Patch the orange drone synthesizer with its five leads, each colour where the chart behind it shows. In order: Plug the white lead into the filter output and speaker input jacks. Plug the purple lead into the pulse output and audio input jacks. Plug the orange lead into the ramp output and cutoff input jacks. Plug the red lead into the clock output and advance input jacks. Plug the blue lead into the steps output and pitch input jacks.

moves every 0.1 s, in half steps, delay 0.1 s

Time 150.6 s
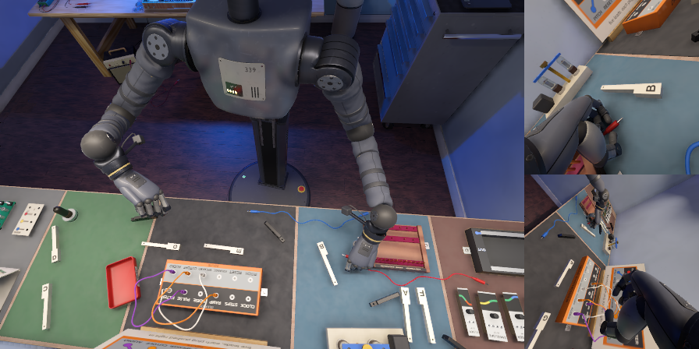C562 R414667314490588453593491464015t517526607i517568608m506544574r490540566l478538559e368666403 L562738294500600500548501588006t518468607i518438608m506457574r490460566l478461560e573686393

Lt500498500i501505500
Lt500498500
Lt500498500i500504501
L501502502502500499500t500501500i499500500
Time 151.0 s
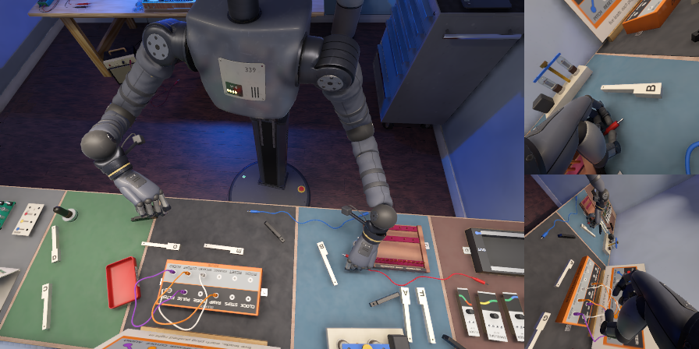C562 R414667314490588453593491464015t517526607i517568608m506544574r490540566l478538559e368666403 L562738294500600499548501588002t518466606i519442607m506457574r490460566l478461560e573686393

Lt500499498i500502498m500500499r500500499l501500499
L501504502t501495497i501505497m500500497r500500497l501500497
Lt501494497
Lt501494498i501505499m500500497r500500497l501500497
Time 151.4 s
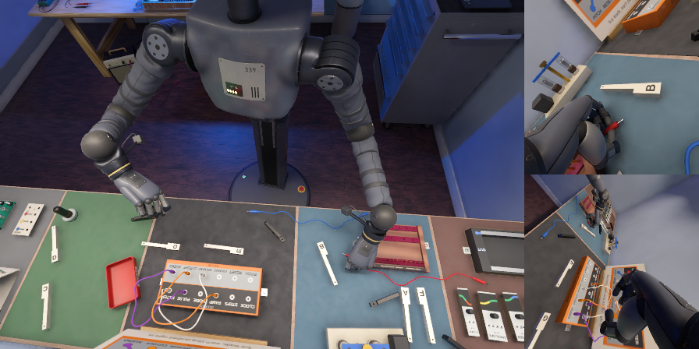C562 R414667314490588453593491464015t517526607i517568608m506544574r490540566l478538559e368666403 L562739294500600500548500588000t518465605i519444606m506456572r490460564l479461558e573686393

Li501505499m500500497r500500497l500500498
Lm500500497l500500498
Lt501494498i501506498m500500497r500500497l500500498
Lt501492496i501507496m500500497l500499498
